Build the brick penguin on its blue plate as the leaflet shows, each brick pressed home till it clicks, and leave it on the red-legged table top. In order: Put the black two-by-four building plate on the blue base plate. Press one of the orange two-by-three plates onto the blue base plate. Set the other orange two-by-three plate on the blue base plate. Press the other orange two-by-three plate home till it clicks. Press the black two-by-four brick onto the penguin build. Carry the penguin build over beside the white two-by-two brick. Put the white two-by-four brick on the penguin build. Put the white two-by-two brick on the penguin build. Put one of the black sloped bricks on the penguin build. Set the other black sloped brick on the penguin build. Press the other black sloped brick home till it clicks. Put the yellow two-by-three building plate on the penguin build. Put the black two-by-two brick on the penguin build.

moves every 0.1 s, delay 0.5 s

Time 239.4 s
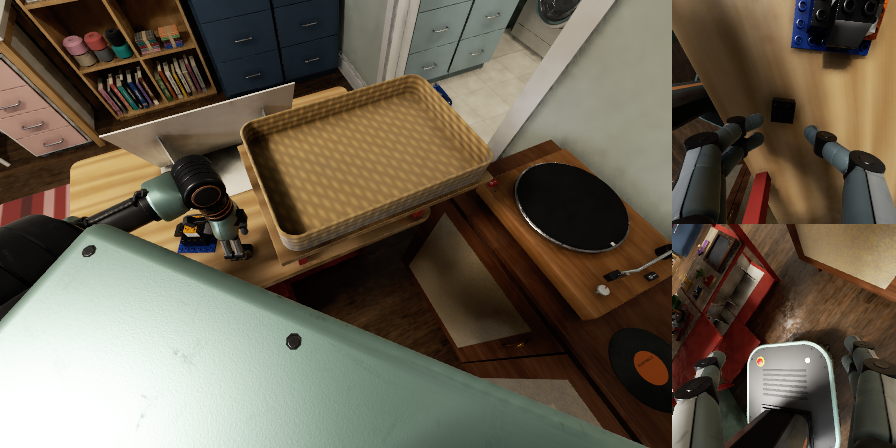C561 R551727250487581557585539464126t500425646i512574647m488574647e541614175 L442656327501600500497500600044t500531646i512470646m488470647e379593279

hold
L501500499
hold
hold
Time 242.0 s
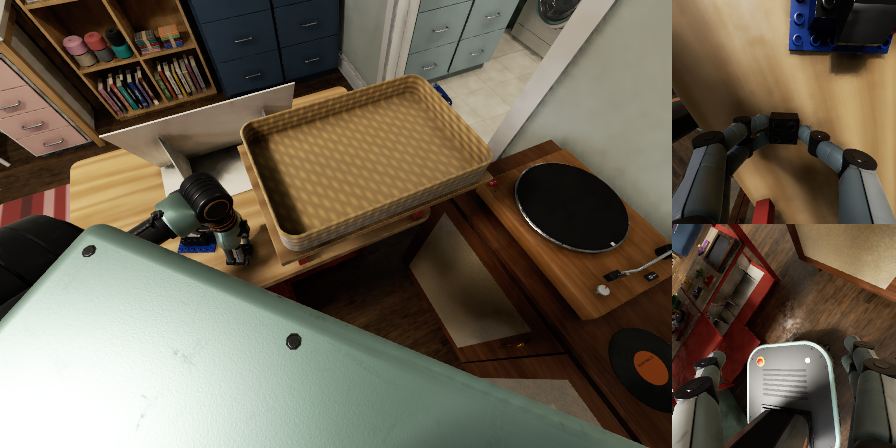C561 R551727250487581557585539464126t500425646i512574647m488574647e541614175 L441665326500600500500500600028t500523646i512478647m488478647e385603270

Lt500479491i500518494m500518493
hold
Lm500518494
hold
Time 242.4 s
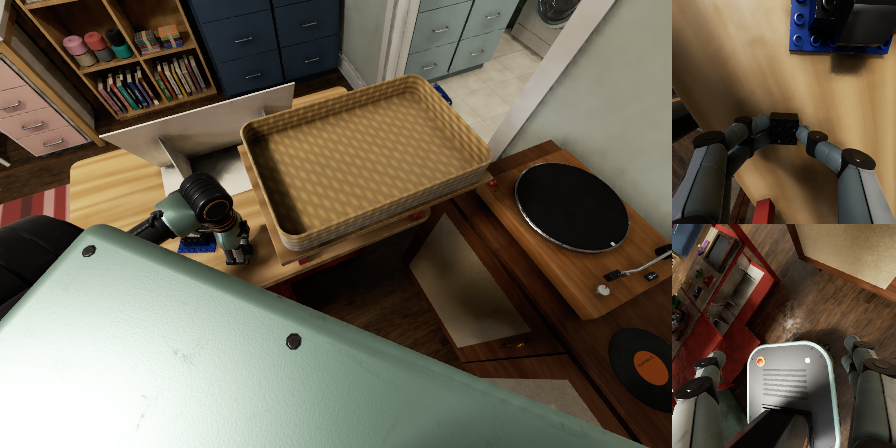C561 R551727250487581557585539464126t500425646i512574647m488574647e541614175 L441665326500600500500500600026t500521645i512478646m488478646e385603270

R500499500
R500496500e500496500 L501496500e501497500
R500490500e500490500 L500490500e501491500
R501484499e500484501 L500483500e501484500
R501478499e500479499 L500478500e499478501
R500473500e499476497 L501473499e496473504
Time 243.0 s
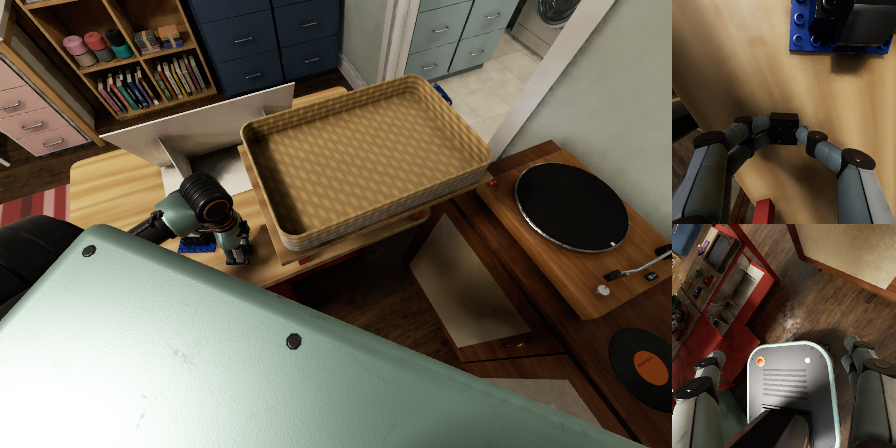C561 R551727250487581557585539464126t500425646i512574647m488574647e541614175 L441665326500600500500500600026t500521645i512478646m488478646e385603270

R500473500e499476497 L501473499e496473505
R500477500e500478499 L500476499e498477502
R500479500e500479500 L500478500e500479501
R500480500e500480501 L500480500e501481499
